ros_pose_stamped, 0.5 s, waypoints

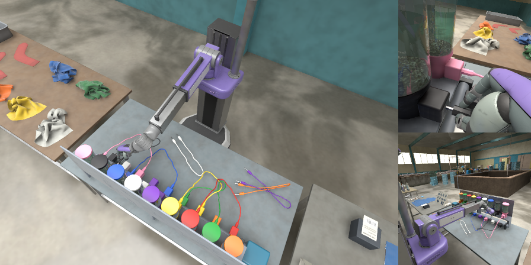R 867 -63 157, 48 -2 -88, -3 -100 1, 0, tips 14 40 121, 17 63 122, 7 32 69, -7 28 63, -17 31 56. Base. Camera 1140 566 1309, -50 -26 -83, -54 84 6
pose: {position: {x: 0.8674, y: -0.0628, z: 0.1567}, orientation: {x: 0.969, y: -0.014, z: 0.247, w: 0.009}}
gripper: {position: 0.0000}
thumb: {thumb_x: 0.0135, thumb_y: 0.0400, thumb_z: 0.1211}
index: {index_x: 0.0168, index_y: 0.0626, index_z: 0.1221}
middle: {middle_x: 0.0070, middle_y: 0.0324, middle_z: 0.0695}
ring: {ring_x: -0.0075, ring_y: 0.0283, ring_z: 0.0631}
little: {little_x: -0.0168, little_y: 0.0310, little_z: 0.0556}
base: {forward: 0.0000, left: 0.0000, turn_left: 0.000}

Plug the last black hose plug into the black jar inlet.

pose: {position: {x: 0.8619, y: -0.0648, z: 0.1553}, orientation: {x: 0.968, y: -0.007, z: 0.251, w: 0.004}}
thumb: {thumb_x: 0.0187, thumb_y: 0.0450, thumb_z: 0.1192}
index: {index_x: 0.0159, index_y: 0.0592, index_z: 0.1214}
middle: {middle_x: 0.0070, middle_y: 0.0324, middle_z: 0.0692}
ring: {ring_x: -0.0079, ring_y: 0.0284, ring_z: 0.0629}
little: {little_x: -0.0167, little_y: 0.0311, little_z: 0.0563}
base: {forward: -0.0005, left: -0.0006, turn_left: 0.000}
